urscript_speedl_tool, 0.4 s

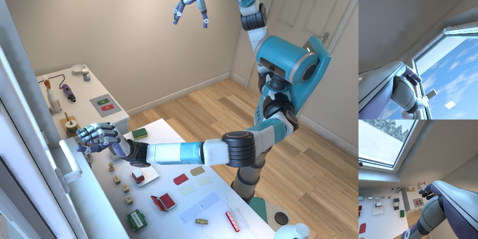R 58 326 918, 0 100 0, -99 0 15, 93, tips 15 -10 122, 21 103 119, 4 105 123, -13 105 119, -28 101 98. L -233 478 438, -78 -25 -57, -20 97 -14, 37, tips 15 -21 122, 21 -73 123, 4 -73 123, -12 -73 120, -28 -75 108. Camera 1947, 3 66 75, 100 -5 0

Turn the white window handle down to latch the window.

speedl(in_tool([0.000, 0.000, 0.000, 0.00, 0.00, 0.00]), a=5) # right
rq_move(0) # right
set_thumb([0.000, 0.000, 0.000]) # right
set_index([0.000, 0.000, 0.000]) # right
set_middle([0.000, 0.000, 0.000]) # right
set_ring([0.000, 0.000, 0.000]) # right
set_little([0.000, 0.000, 0.000]) # right
speedl(in_tool([-0.001, 0.023, 0.080, 0.00, 0.00, 0.00]), a=5) # left
rq_move(173) # left
set_thumb([-0.002, -0.009, -0.001]) # left
set_index([0.000, 0.012, 0.000]) # left
set_middle([0.000, 0.014, 0.000]) # left
set_ring([0.000, 0.015, 0.000]) # left
set_little([0.000, 0.010, -0.001]) # left
